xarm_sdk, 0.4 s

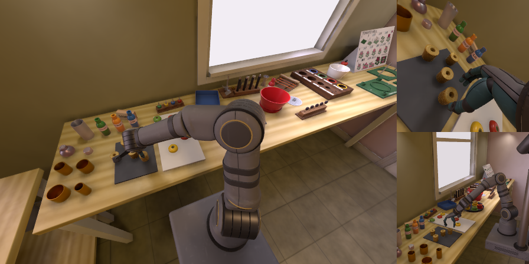R 435 234 78, 0 0 -100, 99 12 0, 49, tips 12 8 105, 20 70 105, 6 70 105. Base. Camera 12 131 613, 61 -24 -76, -36 -93 0
arm.set_servo_cartesian([435.3, 233.8, 77.7, -179.8, 0.2, 96.7])
arm.set_gripper_position(521)
arm.move_thumb(12.2, 8.2, 104.7)
arm.move_index(20.2, 70.2, 105.4)
arm.move_middle(5.8, 70.2, 105.4)
base.move(0.0, 0.0, 0.0)

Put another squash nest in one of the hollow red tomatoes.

arm.set_servo_cartesian([433.9, 233.9, 68.7, -179.9, 0.1, 96.8])
arm.set_gripper_position(522)
arm.move_thumb(12.3, 7.9, 104.7)
arm.move_index(20.2, 69.9, 105.4)
arm.move_middle(5.8, 70.4, 105.4)
base.move(0.1, 0.0, 0.0)
